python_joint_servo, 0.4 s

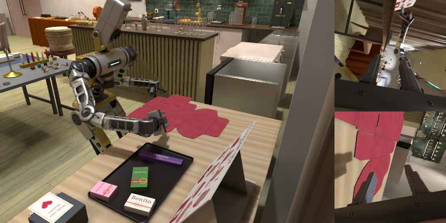R joints 54 33 -40 57 123 -90 159, 530 -149 876, -11 95 -30, -46 21 86, 55. L joints -42 12 38 114 122 -93 -6, 202 248 796, 41 -91 0, 0 0 100, 36. Torso joints 313. Base. Camera 1047 -1068 1445, -43 79 -45, 88 48 0
right.servo_j([0.943, 0.578, -0.697, 0.987, 2.145, -1.566, 2.777])
right.gripper.move(0.055)
left.servo_j([-0.732, 0.210, 0.658, 1.994, 2.129, -1.628, -0.098])
left.gripper.move(0.036)
torso.move(0.313)
base.move(0.000, 0.000, 0.000)

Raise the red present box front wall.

right.servo_j([0.938, 0.581, -0.697, 0.997, 2.145, -1.562, 2.775])
left.servo_j([-0.667, 0.179, 0.552, 1.988, 2.034, -1.562, -0.101])
left.gripper.move(0.034)
